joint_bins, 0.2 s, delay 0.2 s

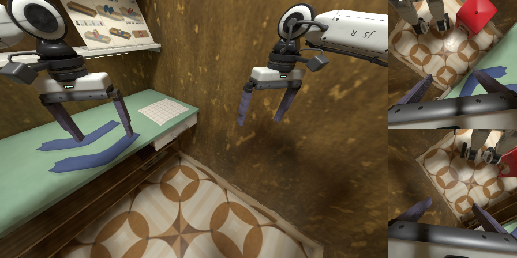R joints 122 48 -107 88 -69 98 -142, 485 -296 360, 0 0 -100, 0 100 0, 128. L joints 119 38 -101 90 112 -97 51, 478 200 364, 0 0 -100, 0 100 0, 128. Torso joints 320. Base. Camera 154 -14 613, 77 -12 -62, -15 -99 0

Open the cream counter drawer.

128 128 128 129 128 128 129 255 128 129 128 129 128 128 128 255 128 173 129 136
